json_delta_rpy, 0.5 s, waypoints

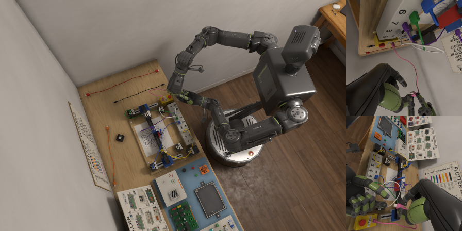R 593 -71 244, 27 -18 -95, 29 95 -9, 1, tips 16 34 124, 16 57 126, 7 44 65, -10 42 58, -22 41 52. L 560 -66 199, 73 -15 67, -52 52 68, 10, tips 15 -29 124, 16 -65 125, 6 -44 73, -10 -40 65, -22 -39 59. Base. Camera 734 544 1424, -9 -37 -92, -98 17 3

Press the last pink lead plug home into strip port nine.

{"right": {"position": {"x": 0.6, "y": -1.1, "z": -0.8}, "grip": 0.00, "thumb": {"thumb_x": 0.1, "thumb_y": 7.0, "thumb_z": -1.9}, "index": {"index_x": 1.0, "index_y": -8.8, "index_z": -3.3}, "middle": {"middle_x": 0.0, "middle_y": 0.0, "middle_z": 0.1}, "ring": {"ring_x": -0.1, "ring_y": -0.1, "ring_z": 0.1}, "little": {"little_x": 0.4, "little_y": 0.0, "little_z": -0.5}}, "left": {"position": {"x": 19.4, "y": -5.4, "z": 18.0}, "rotation": {"roll": 1.9, "pitch": -4.1, "yaw": 6.2}, "grip": 0.09, "thumb": {"thumb_x": 0.0, "thumb_y": -1.0, "thumb_z": -0.2}, "index": {"index_x": 0.0, "index_y": 0.6, "index_z": -0.1}, "middle": {"middle_x": 0.0, "middle_y": 0.3, "middle_z": 1.0}, "ring": {"ring_x": 0.0, "ring_y": 0.0, "ring_z": -0.1}, "little": {"little_x": 1.1, "little_y": 0.3, "little_z": 0.4}}, "base": {"forward": 0.3, "left": 0.0, "turn_left": 0.0}}
